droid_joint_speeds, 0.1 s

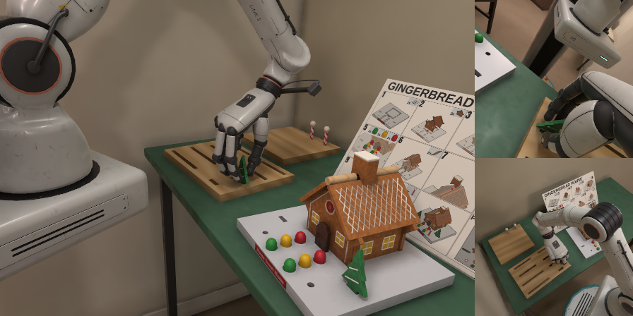R joints 13 38 99 -24 95 156, 470 -97 831, 0 0 -100, -94 34 0, 19, tips 21 47 176, 34 87 178, 9 86 178, -14 57 93, -30 55 85. Torso joints 523. Base. Camera -176 -561 1181, 75 55 -37, 60 -80 3

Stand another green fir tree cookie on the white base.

[0.00, 0.01, -0.01, 0.00, 0.01, 0.00, 0.90, 0.000, 0.021, 0.000, 0.000, -0.025, 0.000, 0.000, -0.020, 0.000, 0.000, 0.000, 0.000, 0.000, 0.000, 0.000, 0.000, 0.000, 0.000, 0.00]
